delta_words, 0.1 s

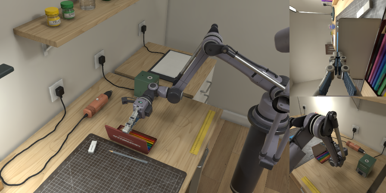R -45 780 807, -45 22 -87, 10 98 19, 0. Camera 888, 2 60 80, 100 -3 0

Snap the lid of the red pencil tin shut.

R right 7 down 2 away 12 tipnear 6 tipleft 3 open 15
